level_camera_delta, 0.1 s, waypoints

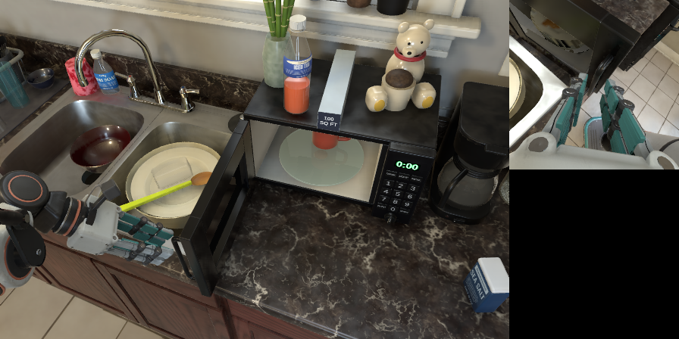R -231 636 392, 68 73 9, 13 0 -99, 30. Camera 1742, -5 74 67, 100 7 0

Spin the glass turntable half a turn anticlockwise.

R487490499500500501500
